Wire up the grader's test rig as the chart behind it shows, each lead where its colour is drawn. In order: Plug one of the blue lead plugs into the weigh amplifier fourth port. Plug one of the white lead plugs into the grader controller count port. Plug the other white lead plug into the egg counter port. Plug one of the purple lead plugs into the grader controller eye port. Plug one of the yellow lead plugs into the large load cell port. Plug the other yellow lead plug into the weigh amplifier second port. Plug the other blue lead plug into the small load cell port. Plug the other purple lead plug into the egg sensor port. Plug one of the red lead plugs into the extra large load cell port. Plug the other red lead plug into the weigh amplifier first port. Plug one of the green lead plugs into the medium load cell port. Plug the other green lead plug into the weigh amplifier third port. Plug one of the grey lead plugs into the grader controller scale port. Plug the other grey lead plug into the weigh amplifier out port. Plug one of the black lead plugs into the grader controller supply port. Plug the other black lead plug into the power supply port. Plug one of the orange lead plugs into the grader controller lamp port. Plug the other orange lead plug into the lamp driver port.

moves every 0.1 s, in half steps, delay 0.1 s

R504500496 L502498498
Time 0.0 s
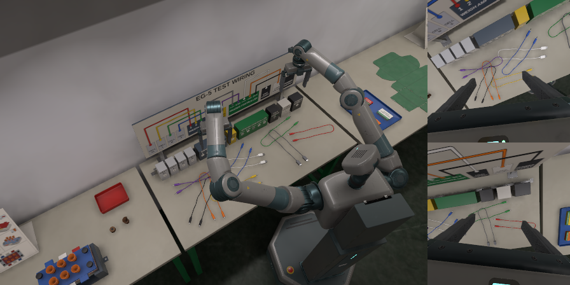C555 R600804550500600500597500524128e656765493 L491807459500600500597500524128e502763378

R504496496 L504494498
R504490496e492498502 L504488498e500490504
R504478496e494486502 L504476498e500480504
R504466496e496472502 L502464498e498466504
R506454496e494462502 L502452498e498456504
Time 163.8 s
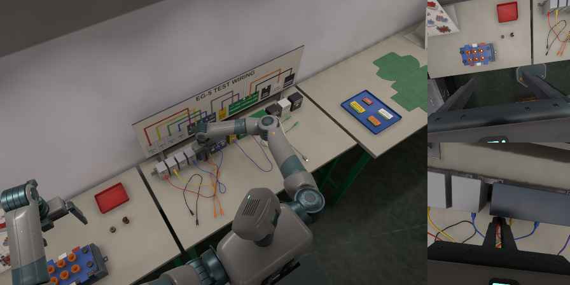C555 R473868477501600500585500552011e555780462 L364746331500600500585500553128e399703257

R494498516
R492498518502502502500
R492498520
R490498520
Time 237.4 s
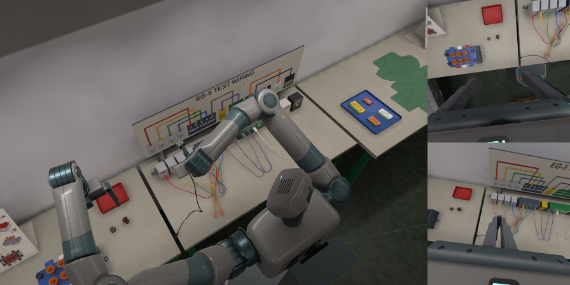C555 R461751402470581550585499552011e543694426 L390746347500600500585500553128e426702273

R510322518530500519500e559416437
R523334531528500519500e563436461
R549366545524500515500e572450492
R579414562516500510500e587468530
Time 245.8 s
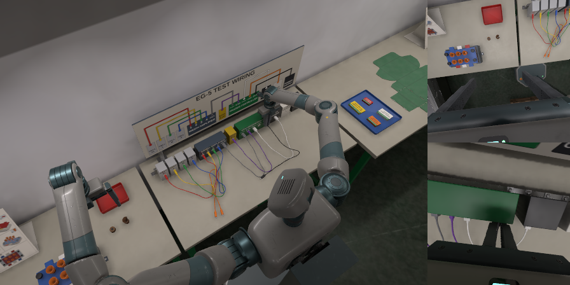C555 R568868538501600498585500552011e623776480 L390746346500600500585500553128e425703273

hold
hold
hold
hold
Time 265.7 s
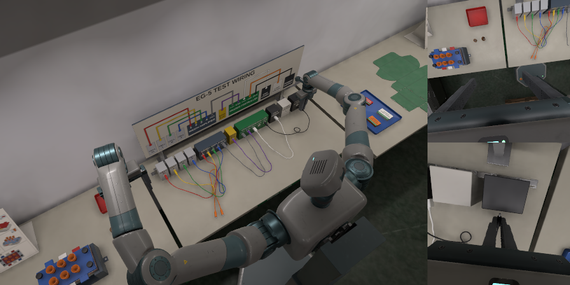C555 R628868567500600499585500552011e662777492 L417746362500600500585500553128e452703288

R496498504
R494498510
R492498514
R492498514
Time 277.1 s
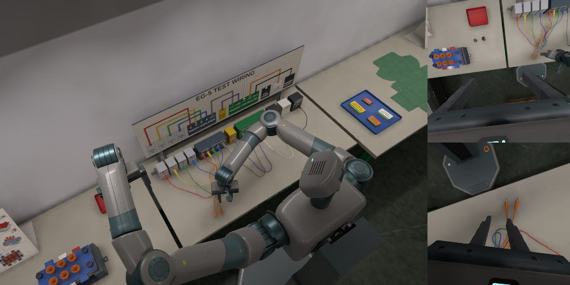C555 R498861404501600500401501484042e555777465 L416746362500600500585500553128e452703288

R481542474500470502500
hold
hold
hold
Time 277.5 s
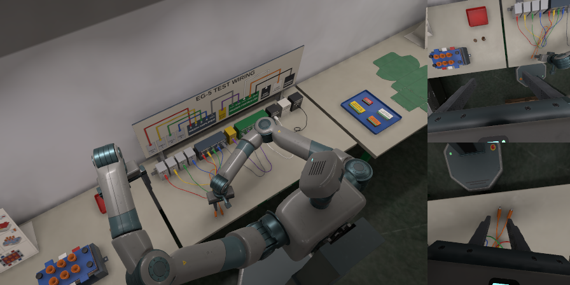C555 R495867401500600500404500471045e552781461 L416746362500600500585500553128e452703289

hold
hold
hold
hold
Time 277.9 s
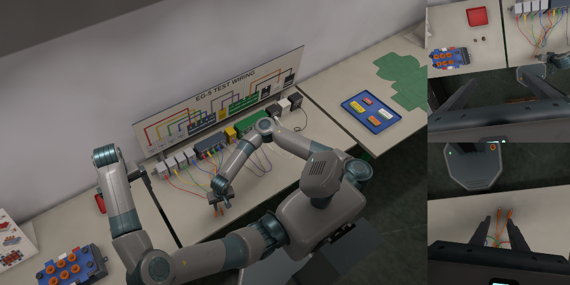C555 R495867401500600500404500471045e552781461 L416746362500600500585500553128e452703288

hold
hold
hold
R504498502
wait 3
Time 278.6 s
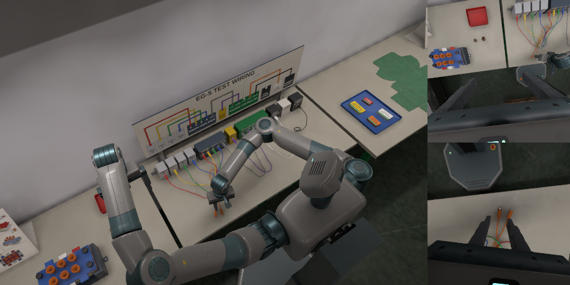C555 R495867401500600500404500471045e553781461 L416746362500600500585500553128e452703288

R504518492500500500481
R506536486500502500473
R506550484
R506550488
R504542492
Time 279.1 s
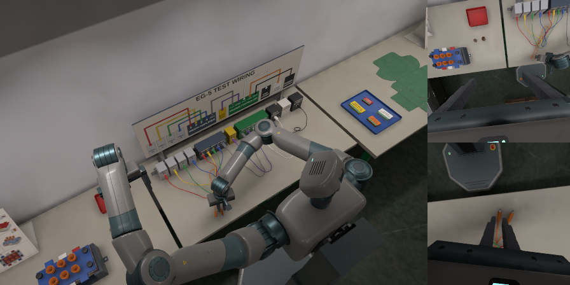C555 R496873399500600500404500472018e552786460 L416746362500600500585500553128e452703288

R504534496
R502520500
hold
R502502498
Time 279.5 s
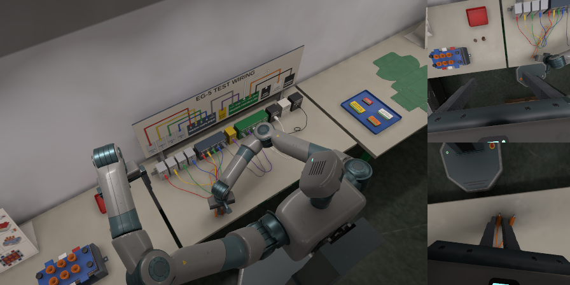C555 R496878399500600500404500472018e552789459 L416746362500600500585500553128e452703288

hold
hold
hold
R504498500500500500482
hold
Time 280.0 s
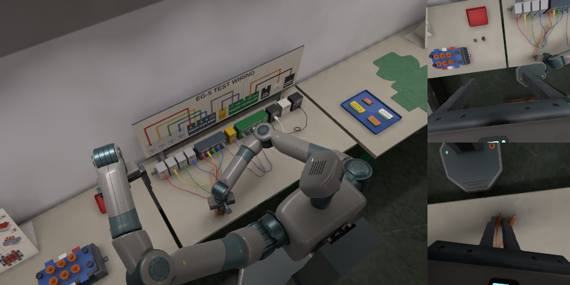C555 R496879399500600500404500472014e552789459 L416746362500600500585500553128e452703288

hold
hold
R502484500500504500500
R502462500500512500500
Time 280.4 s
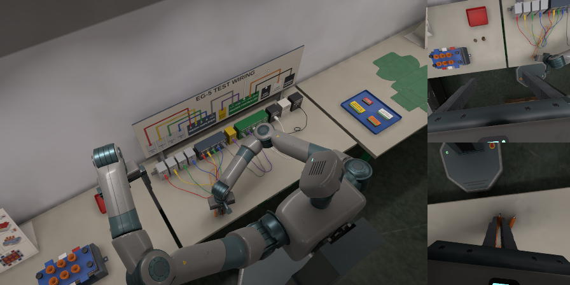C555 R496878399500600500404500472011e552789459 L416746362500600500585500553128e452703288

R502434500500536500500e496462506
R502412500500566500500
R502394502502596502500
R502384506504614504500
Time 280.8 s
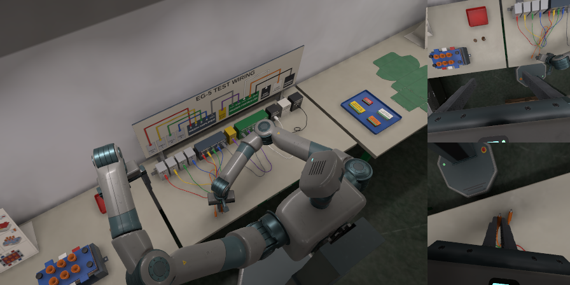C555 R496866399500600500400500503011e552782461 L416746362500600500585500553128e452703288

R500376514506624508500
R500372520508630510500e500430508
R499368526510636514500e502420508 Le498498502
R499366528510638516500e502416504 Le500498504
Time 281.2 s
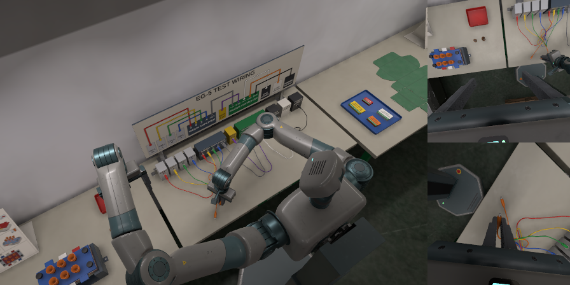C555 R495845402496600506427493568011e553771463 L416746362500600500585500553128e452702288

R499366528508638520500e504418504
R499364530505638524500e506416502
R499358530505636530500e508408498
R497352532505632534500e510400494
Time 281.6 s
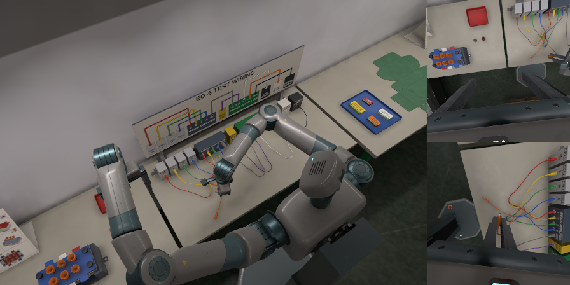C555 R495823407491599515498485599011e554756464 L416746362500600500585500553128e453702288

R497346532505624536500
R497340534505612538500
R497340534507596540500
R497344534509578538500e527378475
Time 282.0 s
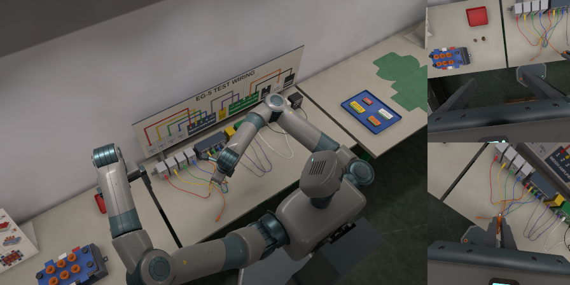C555 R494798413484595526561489578011e557739462 L416746362500600500585500553128e453702288

R495346532513562536500e543344461
R495346530515546534500e555332451
R495344530519532530500e561336441
R497346528523518527500e563354439
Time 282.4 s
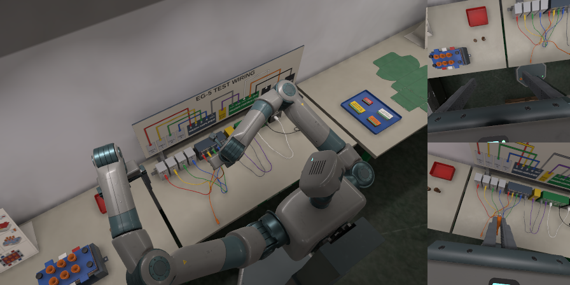C555 R492773418475588540583498555011e565713455 L416746362500600500585500553128e453702288

R495346530525508523500e557380441
R495350528528502521500
R497352528528500519500
R499356526528500517500
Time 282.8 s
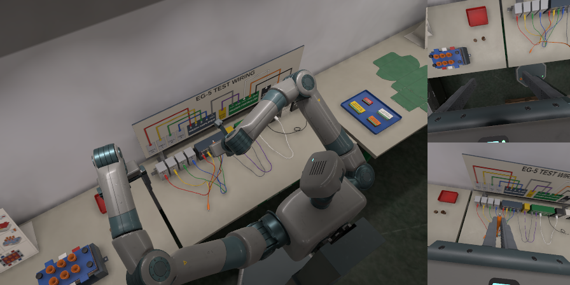C555 R491748423467578553585500552011e574695447 L416746362500600500585500553128e452702289

R501358524528500517500e551424443
R504362520526500515500e555424439
R504364518524500515500e551434443
R506366516522500515500e541452455
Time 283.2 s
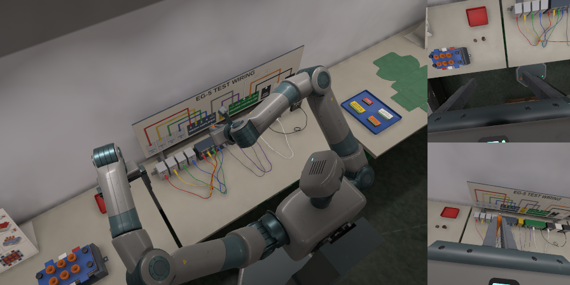C555 R491725427461566564585500552011e583683438 L416746362500600500585500553128e453702288

R506370518522500515500e533462463
R506374518522500515500e529466465
R508378516520500512500e527470465
R510380514520500512500
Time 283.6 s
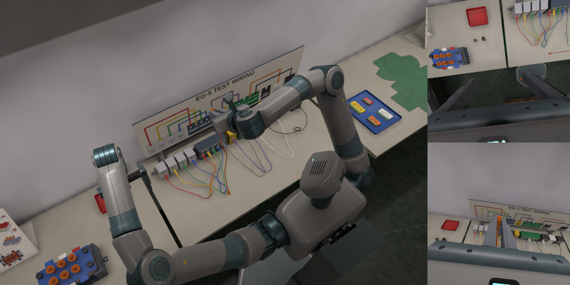C555 R491705430456555571585500552011e589677432 L416746362500600500585500553128e452702289

R512380510518500512500
R512380510518500512500
R510382512518500512500
R510382514520500512500e517478464
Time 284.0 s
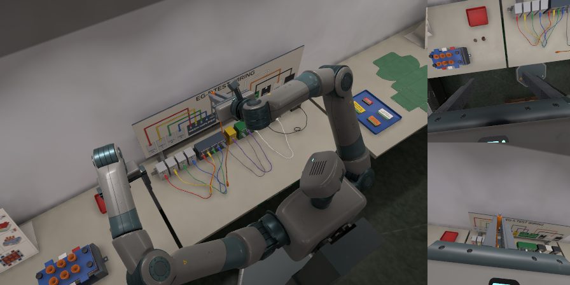C555 R492685432453545576585500552011e593673427 L416746362500600500585500553128e453702289

R510390512518500510500e511484468
R510404508516500508500e503490476
R508428506512500506500
R506458504
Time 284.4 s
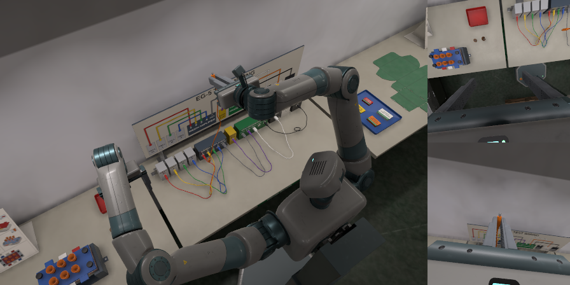C555 R493669433451537579585500552011e595671423 L416746362500600500585500553128e453702289

hold
R504494500502500502500
hold
R506498498
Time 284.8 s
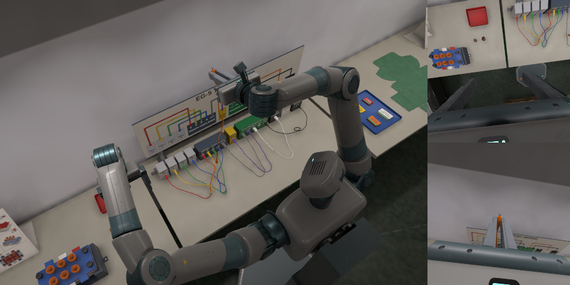C555 R493667434451534580585500552011e595671423 L416746362500600500585500553128e453702289

hold
hold
hold
hold
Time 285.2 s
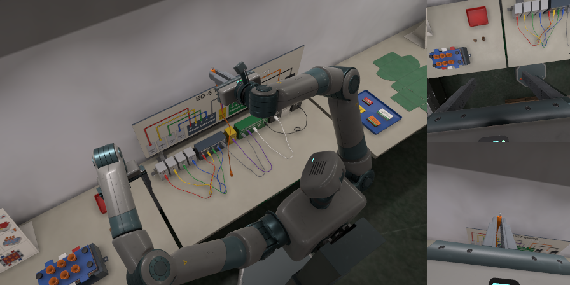C555 R493667434451534580585500552011e595671423 L416746362500600500585500553128e453702289

hold
hold
hold
hold
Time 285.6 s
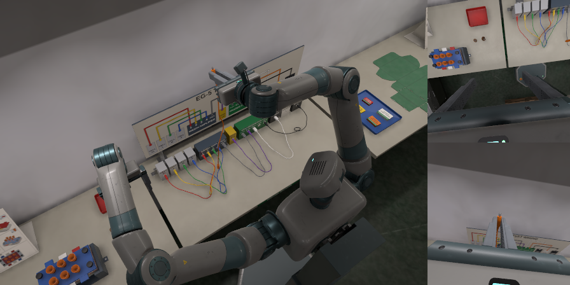C555 R493667434451534580585500552011e595671423 L416746362500600500585500553128e453702289

hold
hold
hold
hold
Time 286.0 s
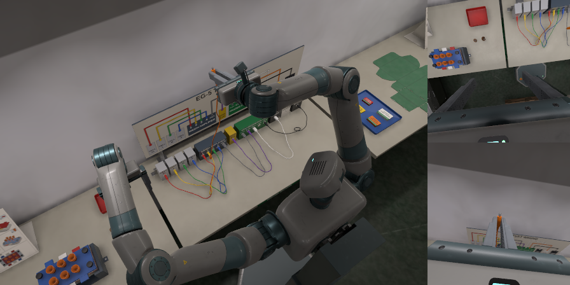C555 R493667434451534580585500552011e595671423 L416746362500600500585500553128e453702289

hold
hold
hold
hold
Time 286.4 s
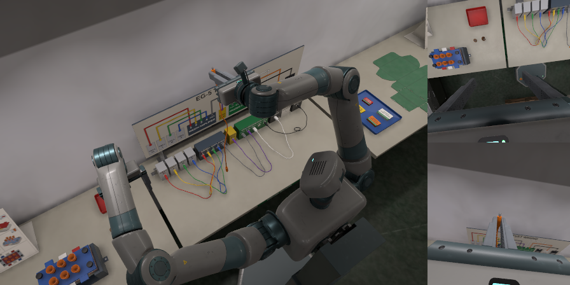C555 R493667434451534580585500552011e595671423 L416746362500600500585500553128e453702289

hold
hold
hold
hold
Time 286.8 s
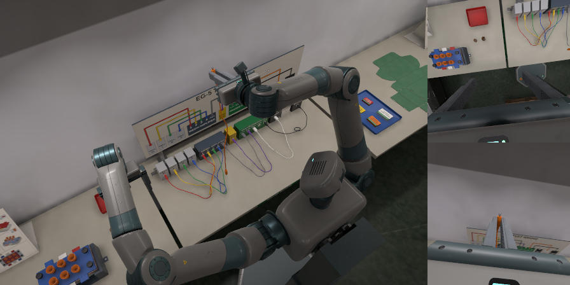C555 R493667434451534580585500552011e595671423 L416746362500600500585500553128e453702289

hold
hold
hold
hold
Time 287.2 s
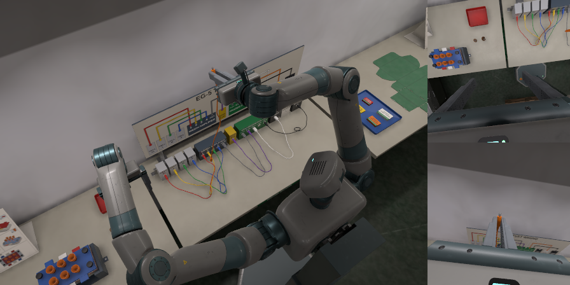C555 R493667434451534580585500552011e595671423 L416746362500600500585500553128e453702289

hold
hold
hold
hold
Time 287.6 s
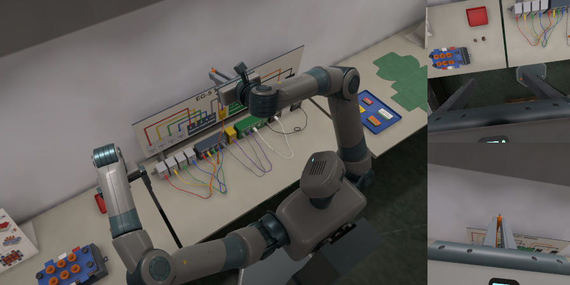C555 R493667434451534580585500552011e595671423 L416746362500600500585500553128e453702289

hold
hold
hold
hold
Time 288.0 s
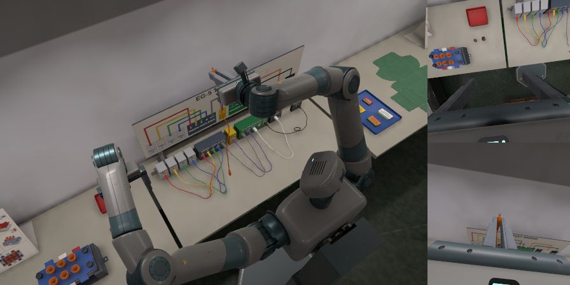C555 R493667434451534580585500552011e595671423 L416746362500600500585500553128e453702289

hold
hold
hold
hold
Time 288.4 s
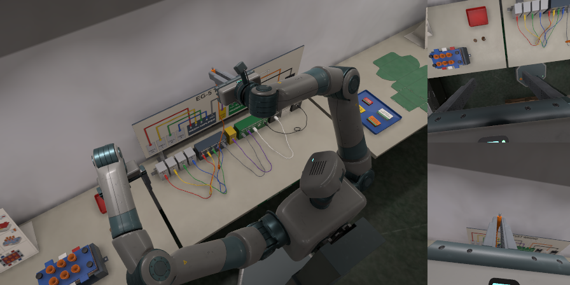C555 R493667434451534580585500552011e595671423 L416746362500600500585500553128e453702289

hold
hold
hold
hold
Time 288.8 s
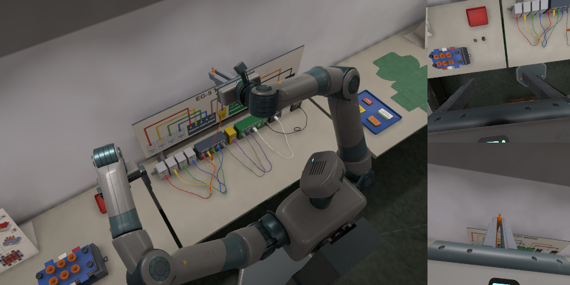C555 R493667434451534580585500552011e595671423 L416746362500600500585500553128e453702289

hold
hold
hold
hold
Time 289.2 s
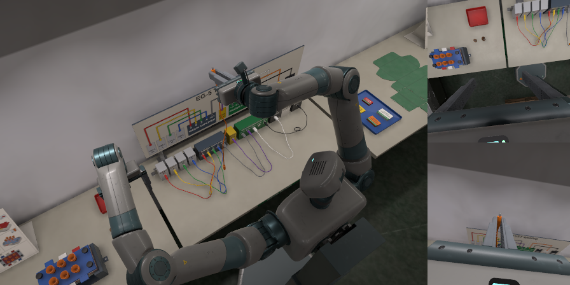C555 R493667434451534580585500552011e595671423 L416746362500600500585500553128e453702289

hold
hold
hold
hold
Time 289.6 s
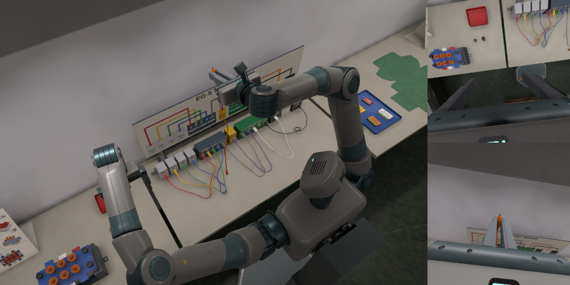C555 R493667434451534580585500552011e595671423 L416746362500600500585500553128e453702289

hold
hold
hold
hold
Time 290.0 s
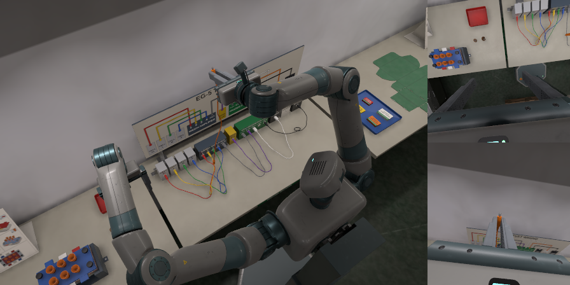C555 R493667434451534580585500552011e595671423 L416746362500600500585500553128e453702289

hold
hold
hold
hold
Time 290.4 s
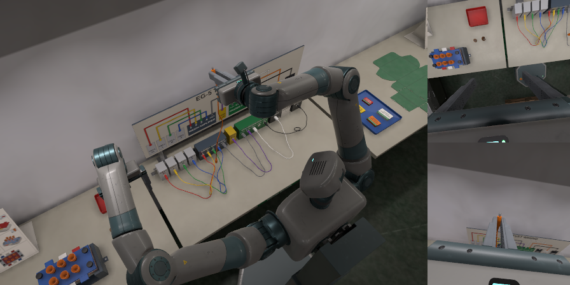C555 R493667434451534580585500552011e595671423 L416746362500600500585500553128e453702289

hold
hold
hold
hold
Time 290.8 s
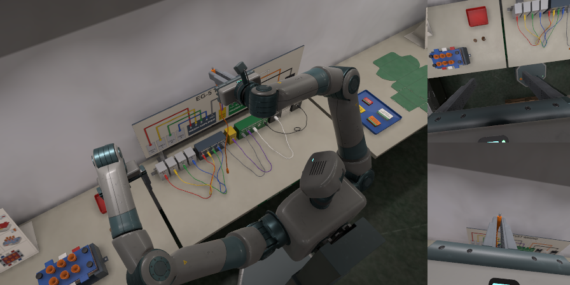C555 R493667434451534580585500552011e595671423 L416746362500600500585500553128e453702289

hold
hold
hold
hold
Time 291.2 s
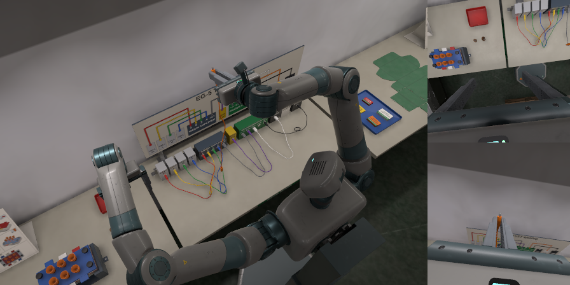C555 R493667434451534580585500552011e595671423 L416746362500600500585500553128e453702289

hold
hold
hold
hold
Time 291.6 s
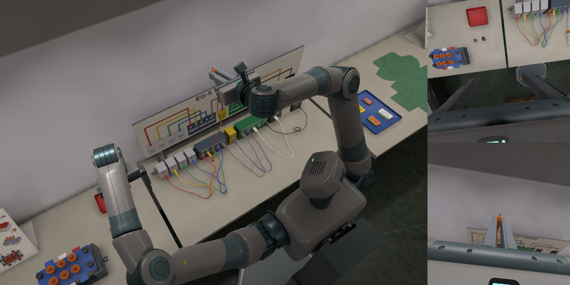C555 R493667434451534580585500552011e595671423 L416746362500600500585500553128e453702289

hold
hold
hold
hold
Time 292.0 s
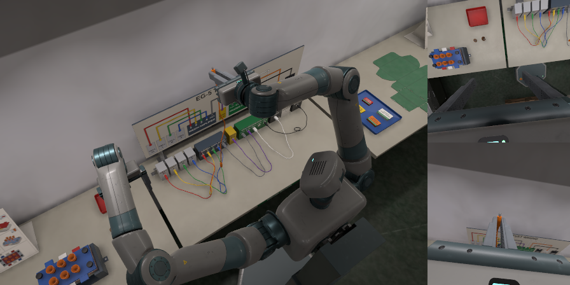C555 R493667434451534580585500552011e595671423 L416746362500600500585500553128e453702289

hold
hold
hold
hold
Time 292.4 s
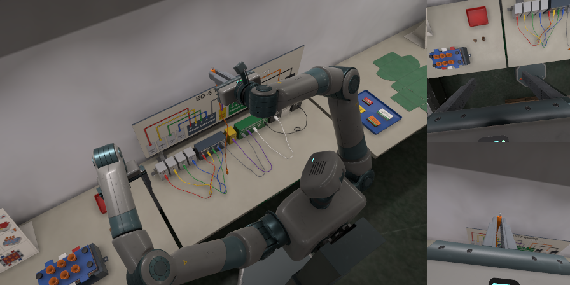C555 R493667434451534580585500552011e595671423 L416746362500600500585500553128e453702289

hold
hold
hold
hold
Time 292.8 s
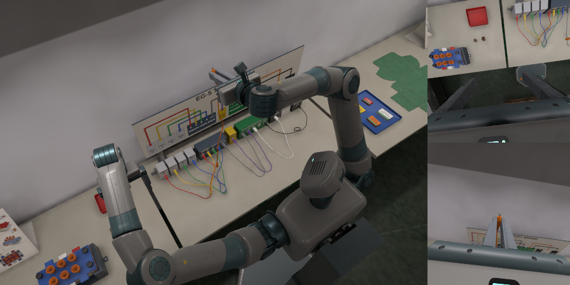C555 R493667434451534580585500552011e595671423 L416746362500600500585500553128e453702289

hold
hold
hold
hold
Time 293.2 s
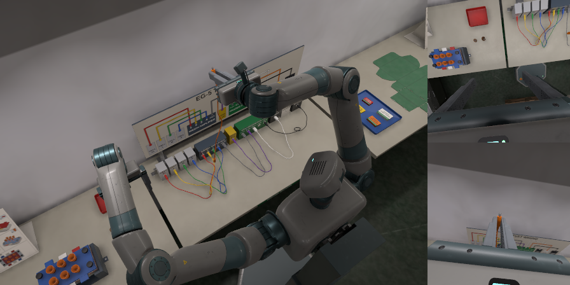C555 R493667434451534580585500552011e595671423 L416746362500600500585500553128e453702289

hold
hold
hold
hold
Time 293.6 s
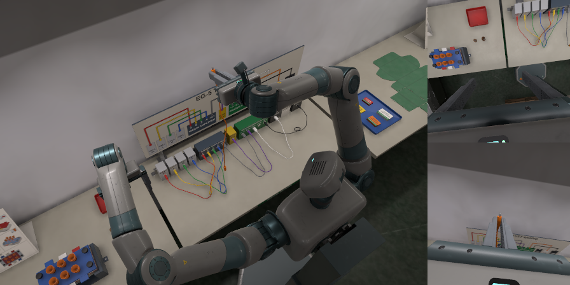C555 R493667434451534580585500552011e595671423 L416746362500600500585500553128e453702289

hold
hold
hold
hold
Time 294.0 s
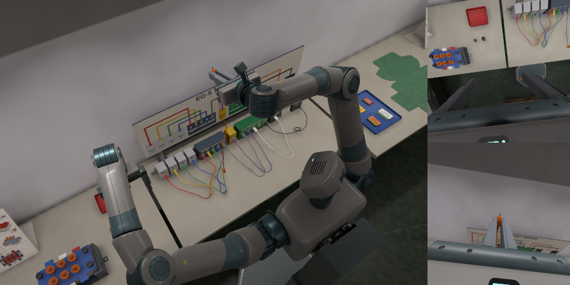C555 R493667434451534580585500552011e595671423 L416746362500600500585500553128e453702289

hold
hold
hold
hold
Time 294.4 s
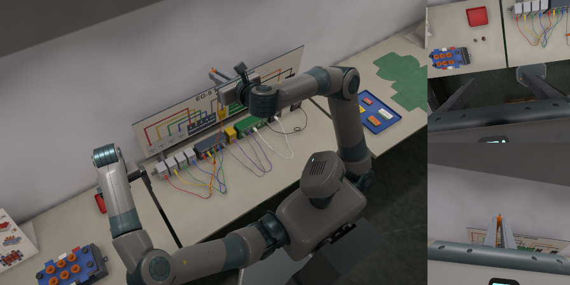C555 R493667434451534580585500552011e595671423 L416746362500600500585500553128e453702289

hold
hold
hold
hold
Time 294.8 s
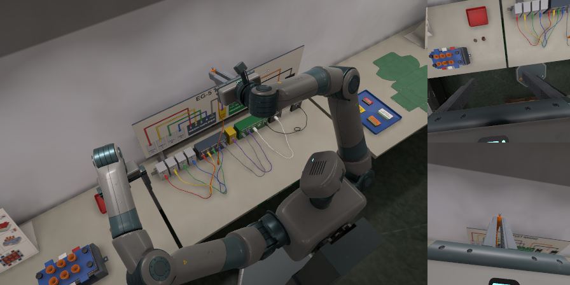C555 R493667434451534580585500552011e595671423 L416746362500600500585500553128e453702289

hold
hold
hold
hold
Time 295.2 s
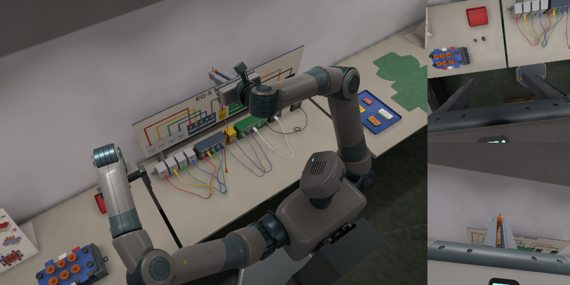C555 R493667434451534580585500552011e595671423 L416746362500600500585500553128e453702289

hold
hold
hold
hold
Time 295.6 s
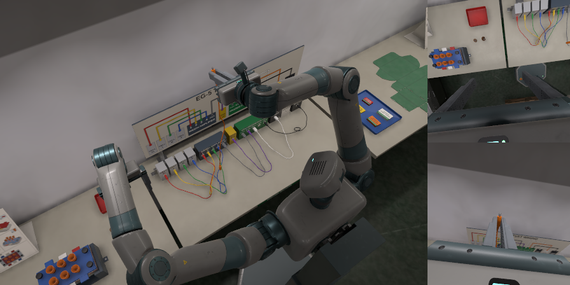C555 R493667434451534580585500552011e595671423 L416746362500600500585500553128e453702289

hold
hold
hold
hold
